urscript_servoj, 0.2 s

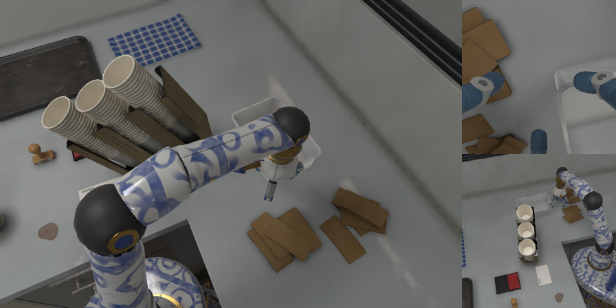R joints -16 18 -51 93 19 75 -42, 467 -168 133, 7 5 -100, 99 8 7, 74, tips 0 -45 146, 39 22 146, -39 22 147. Torso joints 461. Base. Camera 114 -208 831, 48 20 -86, 35 -94 -3
servoj([-0.2728, 0.3057, -0.8815, 1.6159, 0.3249, 1.3090, -0.7414])
rq_move(122)
set_thumb([0.000, -0.045, 0.146])
set_index([0.039, 0.022, 0.146])
set_middle([-0.039, 0.022, 0.147])
set_torso([0.461])
set_base([0.000, 0.000, 0.0000])

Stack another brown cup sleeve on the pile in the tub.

servoj([-0.3326, 0.1898, -0.9711, 1.7727, 0.1885, 1.2623, -0.5470])
set_base([0.000, 0.000, 0.0002])
